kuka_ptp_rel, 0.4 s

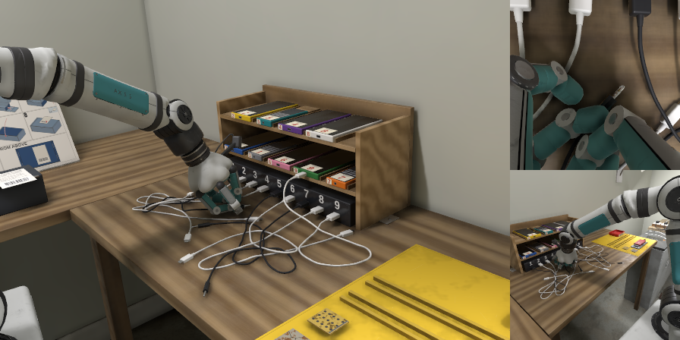R joints -20 8 111 -23 41 169, 606 126 -3, 44 -12 -89, -64 -73 -22, 22, tips 0 -30 133, -21 7 91, 9 11 130, 14 1 115, 10 -10 116. Torso joints 371. Base. Camera 165 -793 459, 45 83 -34, 86 -50 -7

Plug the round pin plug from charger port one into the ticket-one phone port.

GRIP(7.1)
SET_thumb({thumb_x 0.0, thumb_y 3.9, thumb_z 4.3})
